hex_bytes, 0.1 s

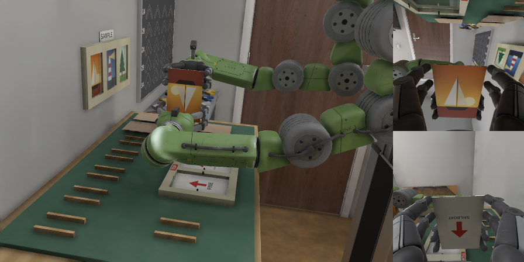R -16 200 959, -15 0 -99, -99 1 15, 97, tips 18 -57 147, 18 56 147, -18 56 146, -18 -56 146. L -16 301 952, 15 -2 99, -99 1 15, 107, tips 18 62 147, 18 -61 147, -18 -61 147, -18 62 147. Base. Camera 489, 2 35 94, 100 -7 0

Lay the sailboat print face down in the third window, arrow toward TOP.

8008008008008008005A58008008008008008008008008008008008008088007DD80080080025F800800800800800800800800800800800800800800800
